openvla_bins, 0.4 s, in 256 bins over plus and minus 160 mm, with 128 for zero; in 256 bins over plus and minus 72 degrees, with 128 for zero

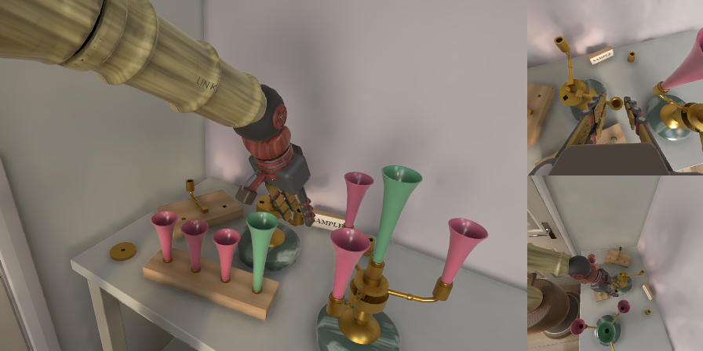R 71 76 711, 29 60 75, 73 37 -58, 37. Base. Camera 579, 7 -88 -47

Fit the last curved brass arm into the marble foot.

104 103 112 128 126 127 71 128 128 128
